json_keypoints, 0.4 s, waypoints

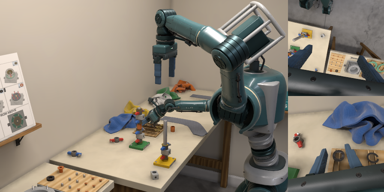R 677 -226 875, 78 26 -57, 31 -95 -1, 43. L 286 302 1308, 0 0 -100, 0 100 0, 110. Base. Camera -211 1429 1605, 44 -85 -29, -89 -46 0
{"right": {"points": [583.3, -256.9, 943.9, 667.1, -196.2, 875.4, 686.2, -255.8, 874.7]}, "left": {"points": [286.3, 302.6, 1427.8, 286.3, 367.5, 1307.7, 286.5, 237.5, 1307.8]}, "base": [0.0, 0.0, 0.000]}

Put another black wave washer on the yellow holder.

{"right": {"points": [588.2, -254.3, 912.6, 671.9, -193.7, 844.1, 691.0, -253.2, 843.3]}}
